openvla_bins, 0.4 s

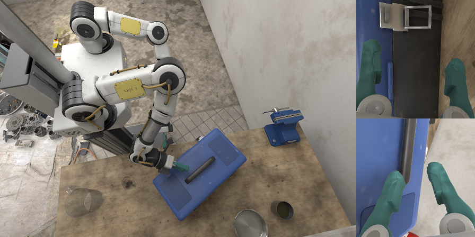R 21 204 685, 86 40 31, 44 -30 -84, 26. L -63 128 832, 10 99 6, -4 -6 100, 72. Camera 949, -4 -39 -92

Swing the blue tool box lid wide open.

120 93 152 119 162 141 92 150 54 145 137 103 85 255
